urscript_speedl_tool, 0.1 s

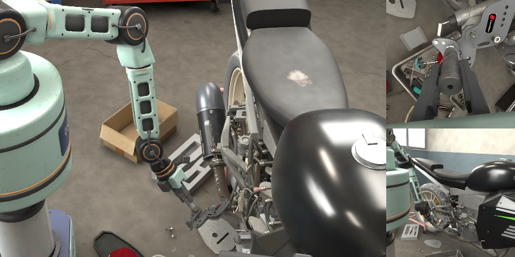R 39 1420 1250, 54 82 -21, 65 -56 -51, 23. Camera 1771, 2 66 75, 100 -4 0

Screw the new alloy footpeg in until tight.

speedl(in_tool([0.006, -0.003, 0.005, -0.01, -0.01, 1.98]), a=5)
rq_move(197)
